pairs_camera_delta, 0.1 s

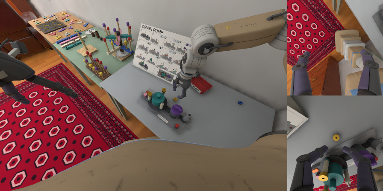R 198 -17 569, 2 53 85, 29 81 -51, 36, tips 0 -27 146, 0 26 146. L -301 8 305, 2 54 84, 99 -13 6, 126, tips 0 75 146, 0 -74 147. Base. Camera 564, -2 -54 -84

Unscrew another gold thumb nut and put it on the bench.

R: position x=-13 y=-14 z=-21 rotation rx=+0.1 ry=+14.5 rz=+22.2 grip=+1 thumb thumb_x=+0 thumb_y=+0 thumb_z=+0 index index_x=+0 index_y=+0 index_z=+0 | L: position x=+0 y=+0 z=+0 rotation rx=+0.1 ry=+0.0 rz=-0.1 | base forward=+0 left=+0 turn_left=+0.0
